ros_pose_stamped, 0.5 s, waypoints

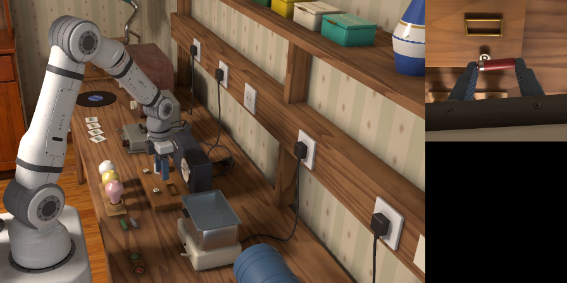R 436 229 918, 3 0 -100, 9 -100 0, 49. Camera 102 -1131 1730, 31 84 -45, 94 -33 3
pose: {position: {x: 0.4359, y: 0.2289, z: 0.9185}, orientation: {x: -0.999, y: -0.046, z: -0.017, w: 0.000}}
gripper: {position: 0.0486}

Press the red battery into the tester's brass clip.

pose: {position: {x: 0.4664, y: 0.2506, z: 0.9001}, orientation: {x: -1.000, y: -0.003, z: -0.019, w: 0.003}}
gripper: {position: 0.0389}
